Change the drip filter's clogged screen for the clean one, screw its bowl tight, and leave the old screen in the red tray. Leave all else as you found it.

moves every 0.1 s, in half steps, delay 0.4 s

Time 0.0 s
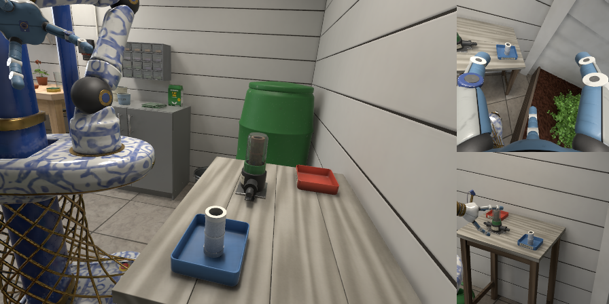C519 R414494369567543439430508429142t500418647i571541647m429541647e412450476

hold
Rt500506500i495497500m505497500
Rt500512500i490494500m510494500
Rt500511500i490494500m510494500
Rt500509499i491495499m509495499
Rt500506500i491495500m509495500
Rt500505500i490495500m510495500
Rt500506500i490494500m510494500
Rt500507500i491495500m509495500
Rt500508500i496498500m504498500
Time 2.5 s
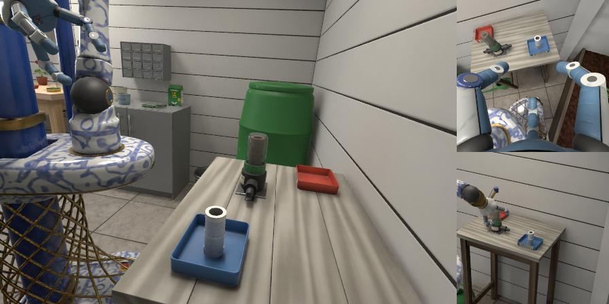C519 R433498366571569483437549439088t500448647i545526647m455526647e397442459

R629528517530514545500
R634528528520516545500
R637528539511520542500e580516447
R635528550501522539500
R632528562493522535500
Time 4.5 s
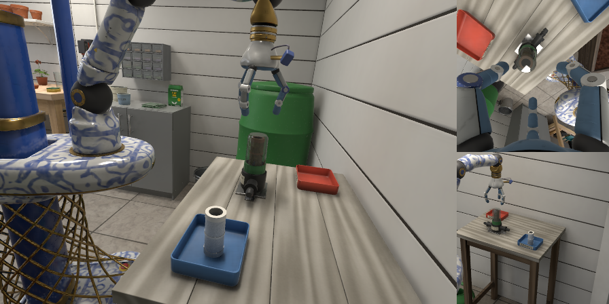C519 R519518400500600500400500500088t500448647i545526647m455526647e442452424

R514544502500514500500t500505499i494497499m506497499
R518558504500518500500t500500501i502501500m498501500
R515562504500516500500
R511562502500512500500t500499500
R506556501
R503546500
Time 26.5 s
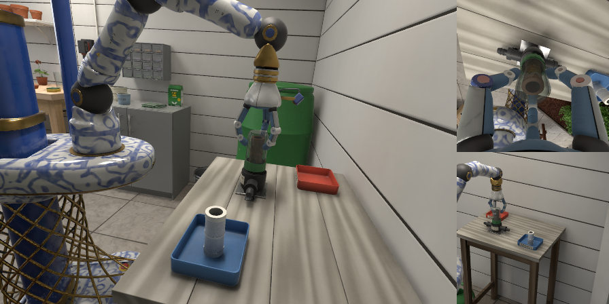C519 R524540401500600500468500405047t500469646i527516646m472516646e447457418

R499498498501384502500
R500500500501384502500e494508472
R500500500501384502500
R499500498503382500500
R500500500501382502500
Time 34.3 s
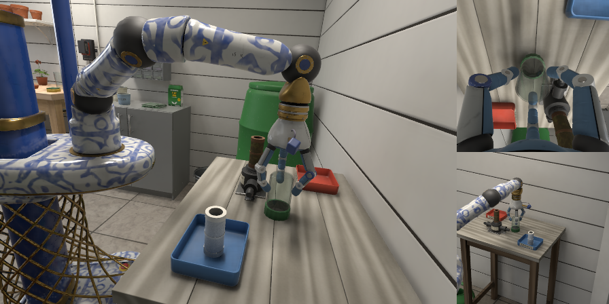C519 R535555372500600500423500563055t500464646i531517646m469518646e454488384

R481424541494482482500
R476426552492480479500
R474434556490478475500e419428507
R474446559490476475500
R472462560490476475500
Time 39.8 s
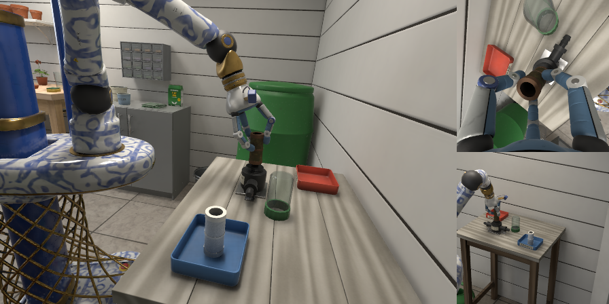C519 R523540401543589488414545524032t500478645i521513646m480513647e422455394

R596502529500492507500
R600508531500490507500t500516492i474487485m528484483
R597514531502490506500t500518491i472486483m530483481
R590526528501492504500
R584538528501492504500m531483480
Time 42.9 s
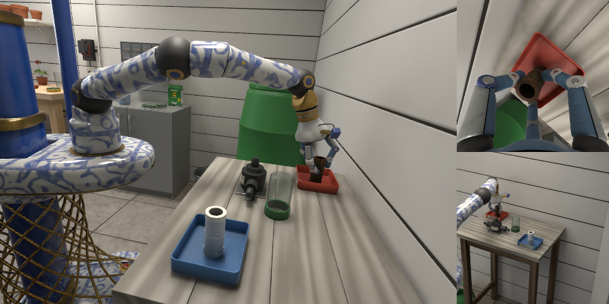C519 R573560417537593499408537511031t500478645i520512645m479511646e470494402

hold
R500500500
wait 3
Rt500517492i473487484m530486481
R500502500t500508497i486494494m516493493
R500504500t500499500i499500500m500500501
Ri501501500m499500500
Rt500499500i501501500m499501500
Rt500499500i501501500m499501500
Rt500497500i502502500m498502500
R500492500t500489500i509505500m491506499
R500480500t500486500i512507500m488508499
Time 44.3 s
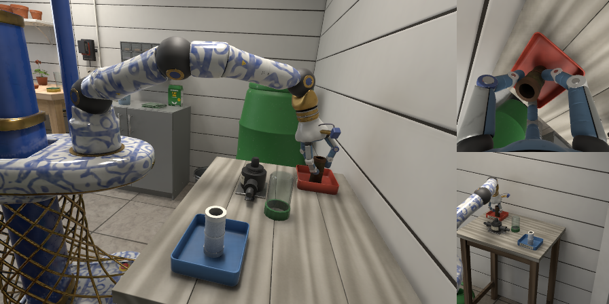C519 R573560417537593499408537511034t500475646i522513646m478512647e470494402

R499462498t500489501i509505501m490506500
R495448494499502498500
R484438482498506497500m498501500
R470436470499508496500i501500500
R453442453497512492500
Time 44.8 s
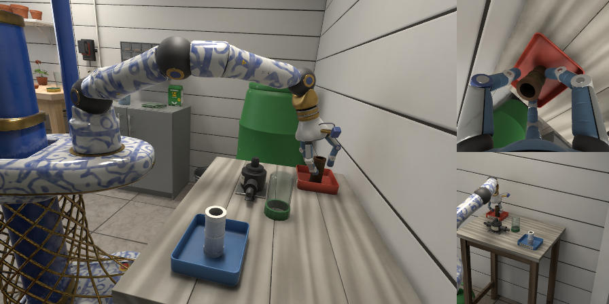C519 R573559417537593499408537511052t500466646i529517646m471517646e470493402

R440452438496516491500
R430462427496518491500e419438453
R427472424499518491500e418446458
R427482420498518494500e420452469
R424488419498520497500e425458478
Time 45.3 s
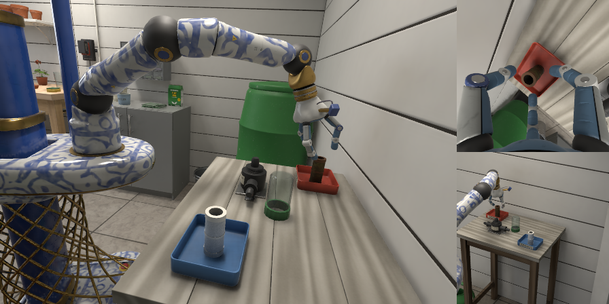C519 R567544410540591495410541516063t500460647i534520647m465520647e462482398

R424494419499520498500
R423498418500520500500
R426498418500520500500
R426498418500520500500
R424500419500520500500
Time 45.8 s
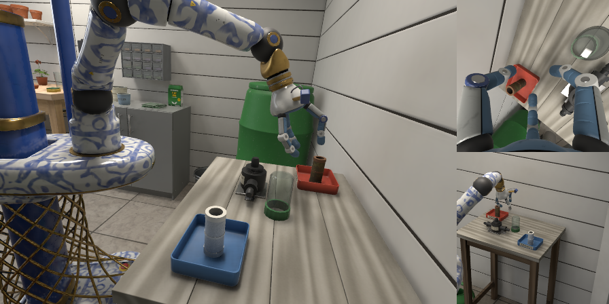C519 R548538390545588485417548529063t500460647i534520647m465520646e440468389

R424504419500520500500
R427506420500520500500
R428510421500518503500
R429514423501518504500e461500487
R431516426502518506500
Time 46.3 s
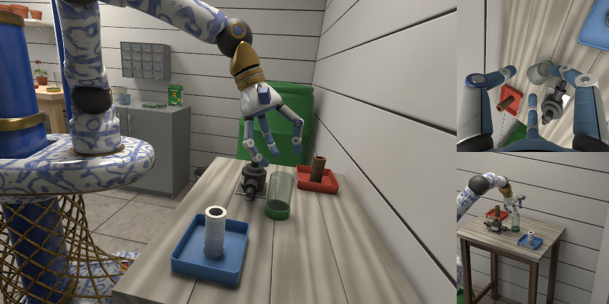C519 R528537368543587477424549543063t500460647i534520647m465520646e423460387

R438516432502518506500
R448512442501516504500
R462510458500510503500
R476506473500506503500
R489502488
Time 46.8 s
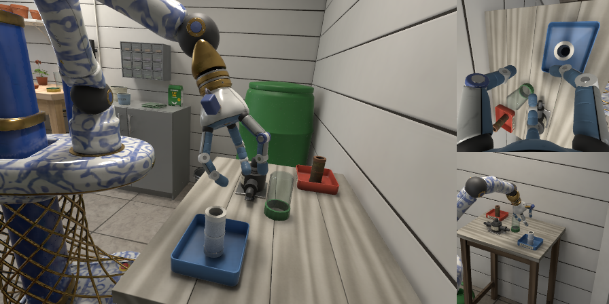C519 R509540348537588471432547556063t500460647i534520647m465520646e411458385

R496500498500502500500
R500500500
hold
R500502500
R500510500
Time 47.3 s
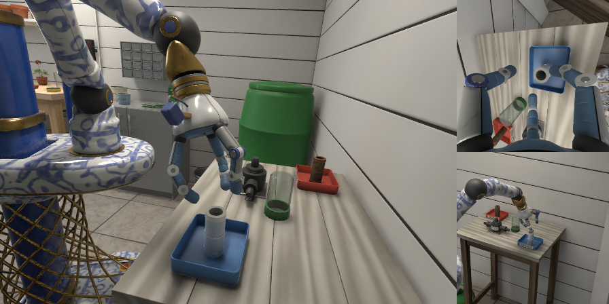C519 R500543338532589468436545562063t500460647i534520647m465520646e408459383

R500522500
R500542500
R500558500
R500562500
R498554501
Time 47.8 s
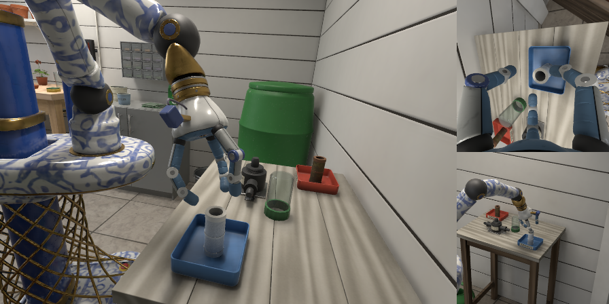C519 R500544337533589468436546562063t500460647i534520647m465520646e408459383

R498538501
R500522500
R500510500
hold
hold
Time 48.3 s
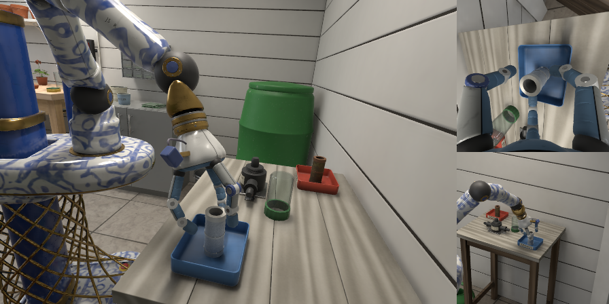C519 R500558337533589468436545562063t500460647i534520647m465520646e412462380

hold
Rt500505500i496498500m504498500
hold
Rt500505500i496498500m504498500
Rt500505500i496498500m504498500
Rt500505500i496498500m504498500
Rt500505500i496498500m504498500
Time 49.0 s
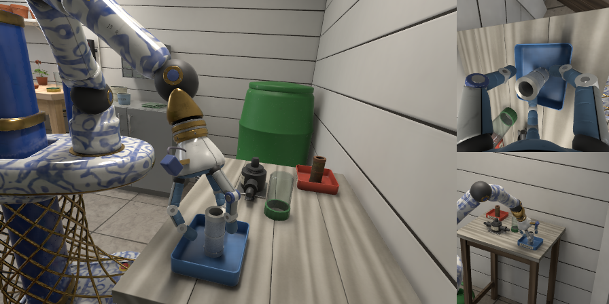C519 R500560337533589468436545562062t500461647i534519647m466520647e413463380

Rt500505500i496497500m504498500
Rt500505500i496497500m504498500
Rt500505500i496497500m504498500
Rt500505500i496498500m504498500
Rt500505500i496498500m504497500
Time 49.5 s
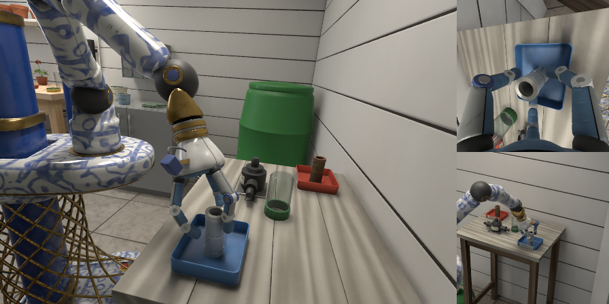C519 R500560337533589468436545562047t500470647i528516647m472516646e413463380

Rt500503500i496498500m504497500
Rt500504498i495497498m505497498
Rt500513494i484491492m516491492
Rt500521489i474485485m526485485
Rt500523488i472484482m529483482
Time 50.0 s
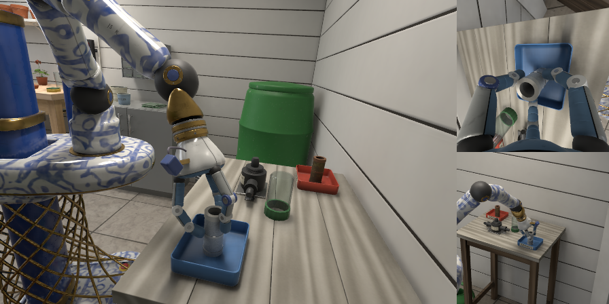C519 R500560337533589468436545562035t500477647i523513647m477514647e413463380

Rt500521490i472485483
Rt500520490i472486483
hold
R500492500t500519490
R500480500
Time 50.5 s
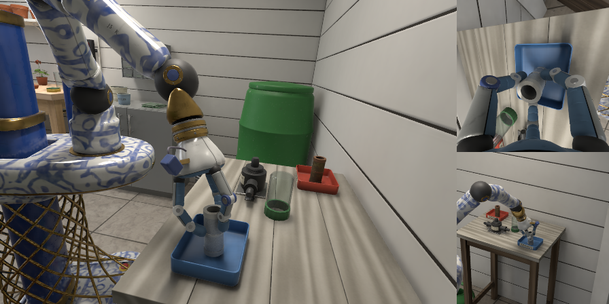C519 R500560337532589468436545562029t500481645i521510646m478513646e413463380

R501462502500498500500e485494503
R503448508e481490509
R509442523501494502500i471487483
R516442543502490503500
R525446566504486505500
R533452582505482506500
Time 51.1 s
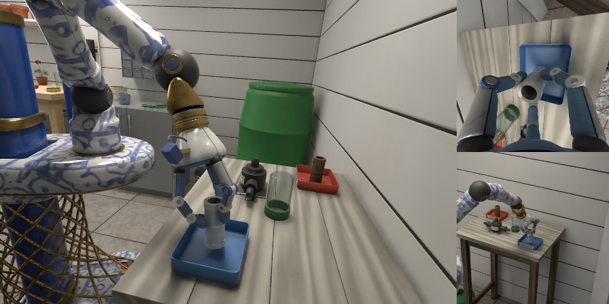C519 R500554338533589469436545562029t500481645i521511646m478513646e411462380

R538454593505478506500
R538458596505478506500
R538466596505478506500i471487483m530485482
R539474598505478506500
R540486599505476504500
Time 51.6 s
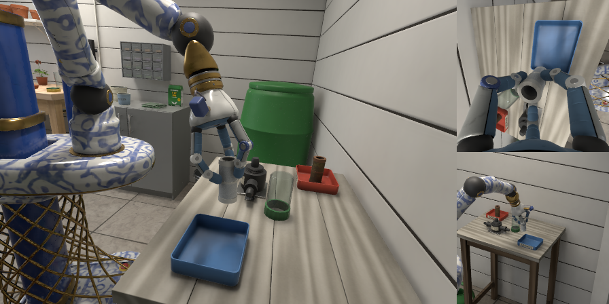C519 R506541353533591474427541555029t500481645i520511646m478513646e410457386

R540494602505476504500e532508499
R536500597505478504500e535510497
R535504588505480504500
R527508572504482502500
R522510554503486500500t500518491i470488482
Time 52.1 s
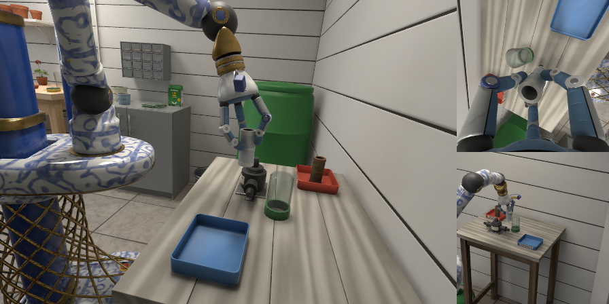C519 R516534380532593484415536539029t500481645i520511646m478513646e416455391

R512508531503492500500
R507504517
R502502506
hold
hold
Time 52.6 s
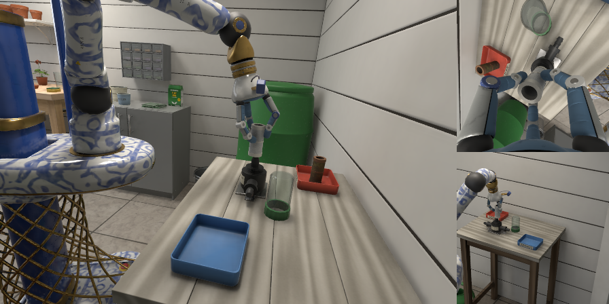C519 R524535399532594492409533527029t500481645i520512646m478513646e425457391

hold
R502502499502498499500
R502506499
R502508499
R502510499
R500510500t500517492i470489482m530485481
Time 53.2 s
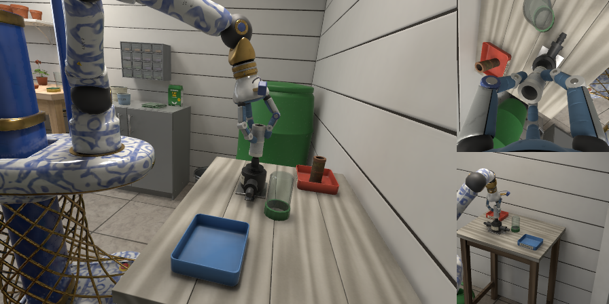C519 R524536401532595493409532526029t500481645i520512646m478513646e426458391

R500510500
R500510500
R500510500
R500510500
R500512500
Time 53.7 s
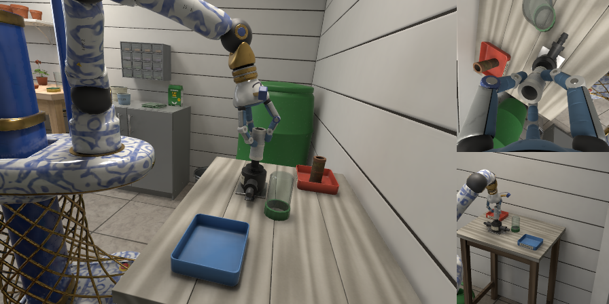C519 R524538400532594494409533526029t500481645i520512646m478513646e426459390

R500514500
R500514500
R500514500
R500514500
R500514500t500516492m531487481
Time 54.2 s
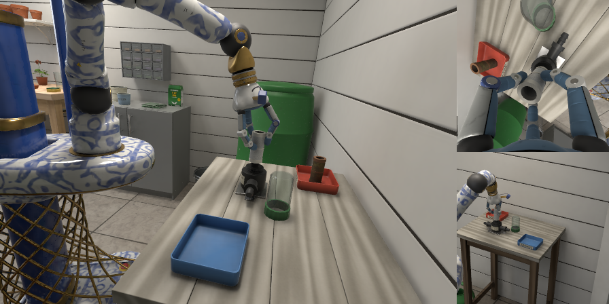C519 R524541400532594494409533526029t500481645i520512645m478513646e427459390

R500514500
R501516502
R501516502
R500514500
hold
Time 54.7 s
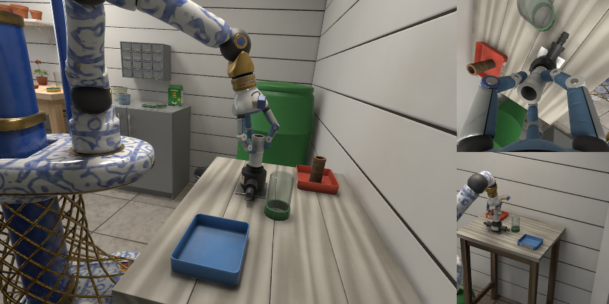C519 R524543400532594494409533526029t500481645i520512645m478513646e428460389

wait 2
R502504499
R502498499
R502496499t500515493i470491484
R502496499
R502496499
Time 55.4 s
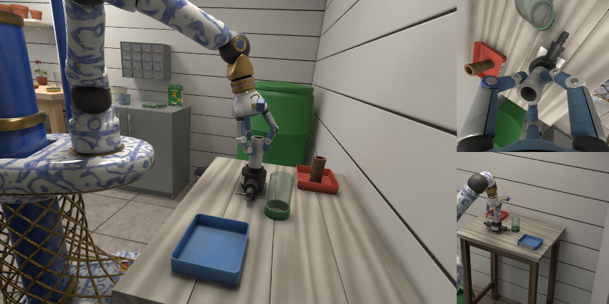C519 R524544400532594494409533526029t500481645i520511645m478513645e428460389

hold
hold
R500504500t500507497i484494493m517493493
R500510500499500498500t500499500i500499500m501500500
R500512500i501500500m499500500
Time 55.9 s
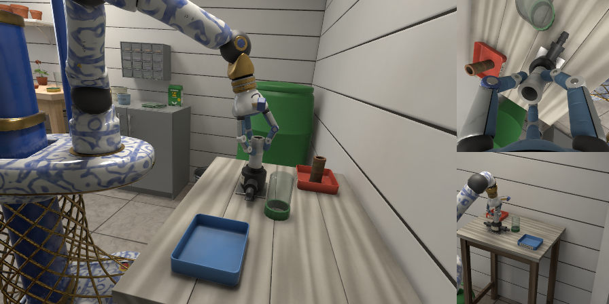C519 R524544400532595494409532526029t500482645i520512645m478513645e428460389

Rt500499500i501501500m499501500
R502502499t500499500i501502500m499501500
R500492500t500497500i502502500m499502500
R500480500t500488500i508506500m493505500
R500470500t500483501i512508501m487508501
R500454500t500479501i516509501m484509501
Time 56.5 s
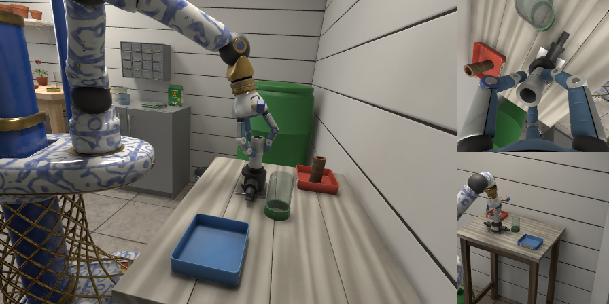C519 R524545400533594493409533526033t500480645i522512646m475514646e428460389

R502444499500502500500t500483501i513507501m487507501
R502440493502504503500m493503500
R507446482505508506500m498500500
R514462465507514510500
R522478452508520514500
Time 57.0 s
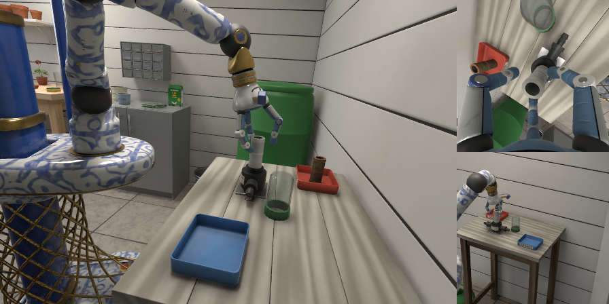C519 R524539400533594493409533526062t500463646i533520646m464521647e426459391

R526492444509524519500
R527504438510528520500
R527518436508528521500
R527530438507528520500
R526542444504526519500
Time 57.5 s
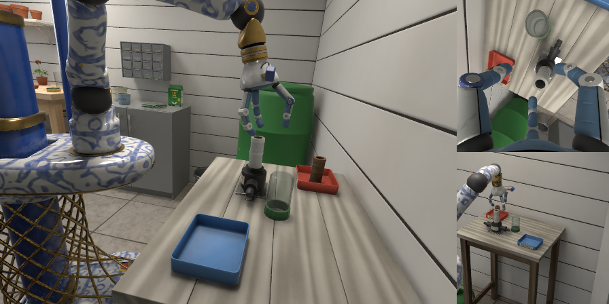C519 R527527394526597495410526536080t500452647i541524647m458524647e430460390

R521548450502522516500
R516540464501516512500
R511526477500510507500
R505510489500506503500
hold
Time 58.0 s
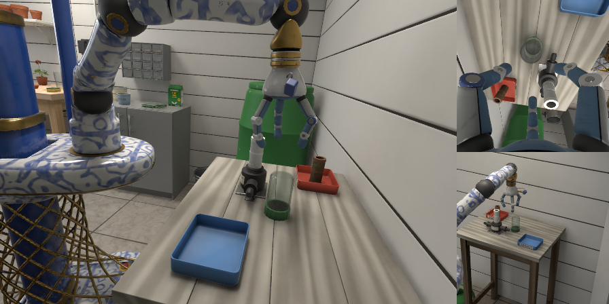C519 R533533378506600499419506559080t500452647i541524647m458524647e448475388

hold
R500500500
R502502499
R500510500
R500522500
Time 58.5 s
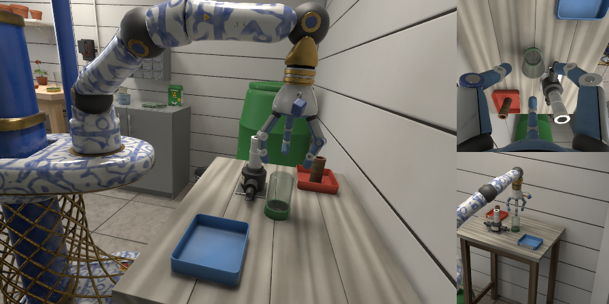C519 R535539372500600500425500566080t500452647i541524647m458524647e456483389

R499542498
R499558498e495518479
R497562500
R498556501
R500538500
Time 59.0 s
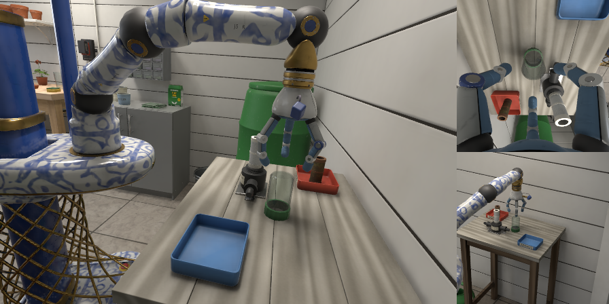C519 R535541372500600500424500565080t500452647i541524647m458524647e456483389

R500524500
hold
R500502500
hold
hold
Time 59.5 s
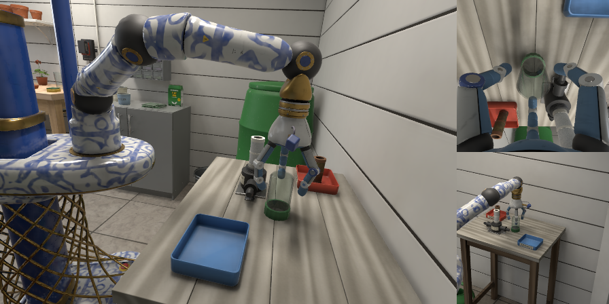C519 R535555372500600500425500566080t500452647i541524647m458524647e455487385

Rt500505500i496497500m504498500
R500500500500498500500
Rt500505500i496498500m505498500
R500500500500500500500t500505500i495498500m505498500
Rt500505500i495498500m505497500
Rt500505500i495497500m505497500
Rt500505500i495497500m505497500
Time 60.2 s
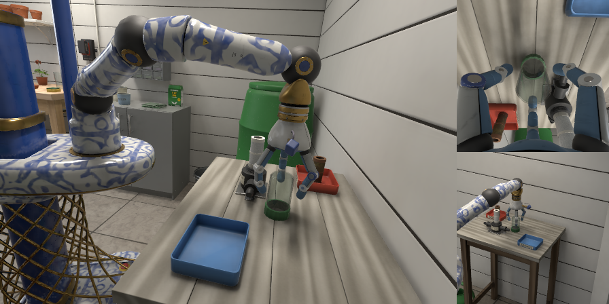C519 R535556372500600500424500565074t500456647i539522647m460523647e455488384

Rt500505500i495497500m505497500
Rt500505500i495497500m505497500
Rt500505500i495497500m505497500
Rt500505500i495497500m505497500
Rt500506498i492496497m508496497
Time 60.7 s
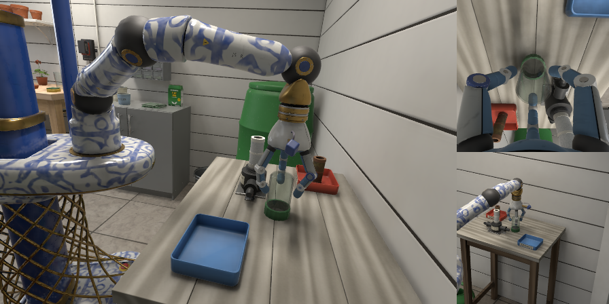C519 R535557372500600500424500565059t500463647i532519647m467519647e455488384

Rt500517494i478487490m522487490
Rt500527487i466480480m534480480
Rt500530486i463479477m537479477
Rt500529486
R500496500
R500486500
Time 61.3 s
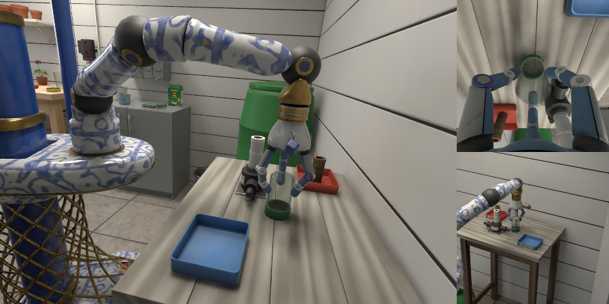C519 R535557372500600500424500565048t500468647i528516647m472516647e455488384

R500472500
R500450500
R498430501
R498414501
R499406506500498500500
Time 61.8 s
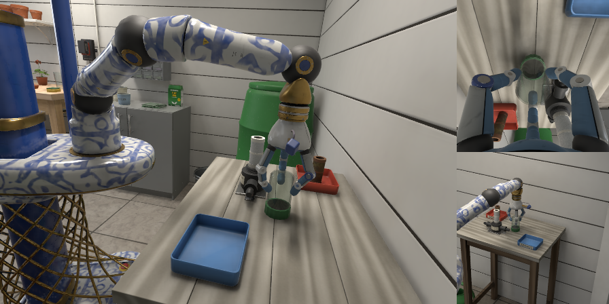C519 R535556372500600500424500565047t500470646i527516646m472516646e455487385

R495404516501492502500
R488408528501486502500
R482412543500480500500
R479418553500474500500
R475434560498472501500e475462513
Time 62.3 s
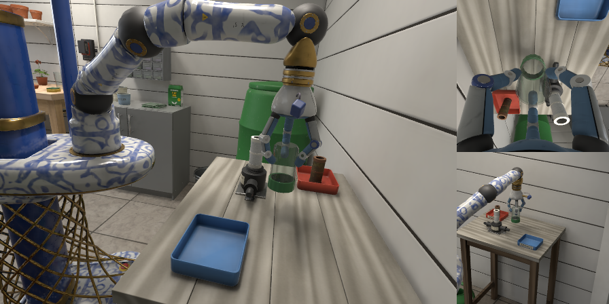C519 R535537372501600500424500565047t500470646i527516646m472516646e456482389

R474454563501470502500e470464507
R473474564501468502500e465464503
R474492566501468502500e465468503
R477506556500472500500
R482512543502478499500
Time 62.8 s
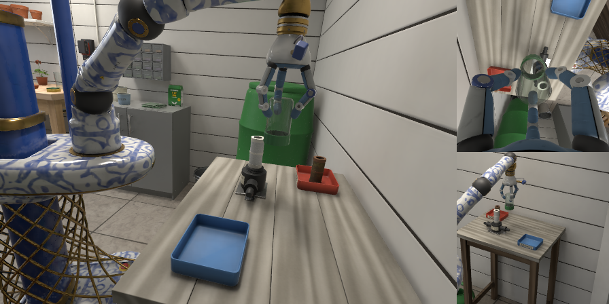C519 R531515384500600500413500549047t500470646i527516646m472516646e452473395

R487514527503486500500
R493512515501494502500
hold
hold
Rm537480477
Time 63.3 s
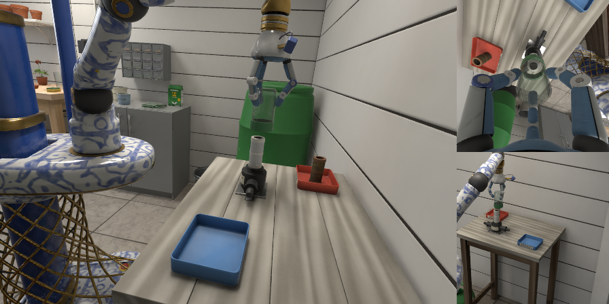C519 R524513399500600499403501525047t500470646i527516646m472516646e444465396

hold
R501500502
R500504500500498500500
R500512500
R500526500500492500500
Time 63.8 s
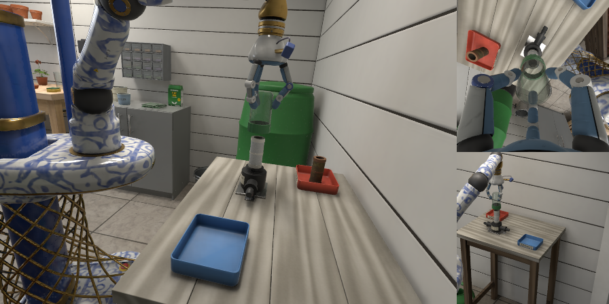C519 R523515401500600500403500522047t500470646i527516646m472516646e443464396

R500540500500486500500t500527487
R500550500502478499500i463480476
R499556498502474499500
R500558500500474500500
R500556500500474500500
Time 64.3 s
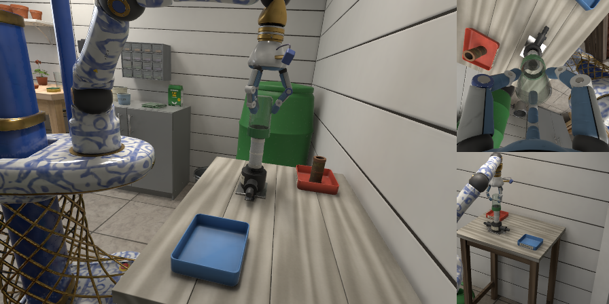C519 R524519401500600500402500518047t500470646i528516646m472517646e443465395

R500548500500480500500
R500538500500486500500
R500528500
R500520500
R500514500
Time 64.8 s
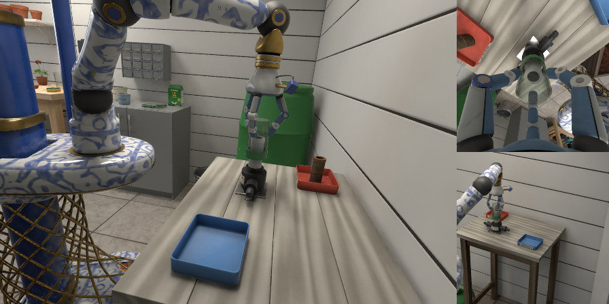C519 R524534401500600500400500496047t500470646i527516646m472516646e443468390

R498508501
R498504501
Ri463480477
hold
hold
